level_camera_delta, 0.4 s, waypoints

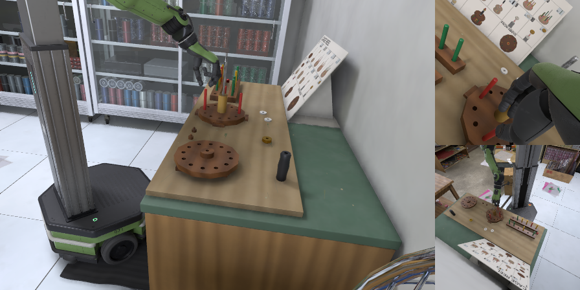R -19 299 1002, 2 100 0, 100 -2 10, 17, tips 15 31 125, 24 63 125, 7 63 125, -10 40 66. Base. Camera 1169, 3 48 88, 100 -7 0

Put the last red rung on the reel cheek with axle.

R519464653503494503501t500500499i500500500m500500500r500500500 B500500500
